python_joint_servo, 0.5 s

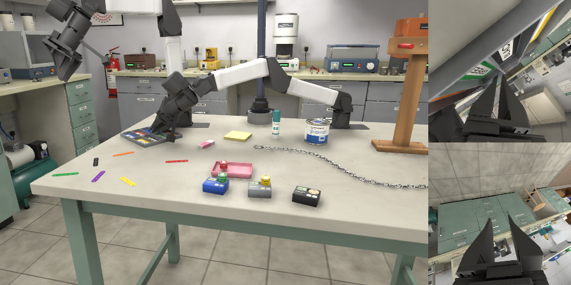R joints -62 4 86 53 88 22, 269 -638 212, 32 -51 -80, 95 19 26, 32. L joints 74 73 31 27 55 -81, 198 -390 22, -37 -76 -53, 33 -65 69, 9. Camera 1179 -96 322, -94 -7 -33, -7 100 -1
right.servo_j([-1.074, 0.068, 1.493, 0.934, 1.535, 0.391])
right.gripper.move(0.032)
left.servo_j([1.285, 1.274, 0.537, 0.468, 0.961, -1.409])
left.gripper.move(0.009)

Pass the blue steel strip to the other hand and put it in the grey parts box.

left.servo_j([1.274, 1.198, 0.661, 0.452, 0.942, -1.427])
